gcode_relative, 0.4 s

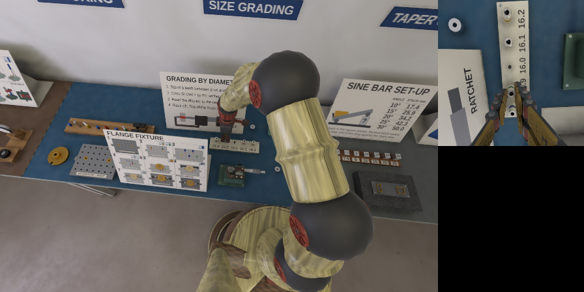R 474 298 63, -1 0 -100, -99 -16 1, 14. Camera 36 212 940, 40 11 -91, 27 -96 0

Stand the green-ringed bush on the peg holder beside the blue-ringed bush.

G91 G1 X-0.2 Y-0.1 Z-9.6 A0.0 B0.0 C0.0 S0.4
